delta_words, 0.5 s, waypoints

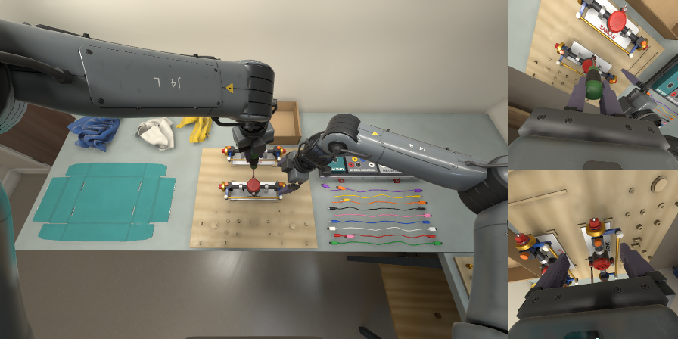R 102 629 247, -34 94 0, -1 0 -100, 94. L -2 493 269, 0 100 -3, 93 1 36, 28. Base. Head 0 66. Camera 764, 0 91 41, 100 0 0

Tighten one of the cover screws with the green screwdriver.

R near 1 L left 1 down 4 tipaway 1 cw 68 tipright 1 close 28 B500500500
